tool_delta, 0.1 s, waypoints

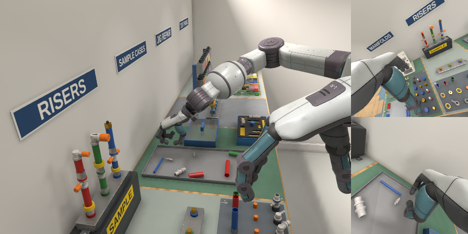R -58 636 1099, -6 100 3, -97 -7 21, 10, tips 24 36 133, 26 79 135, 9 54 93. L 162 269 331, 0 100 0, 100 0 -7, 119, tips 22 14 152, 30 -130 154, 6 -130 154. Base. Camera 714, -2 41 91, 100 6 0

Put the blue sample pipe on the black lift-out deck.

R533531537498500518499t500501500i500499500m500501500 L500501500500500500500 B500501500
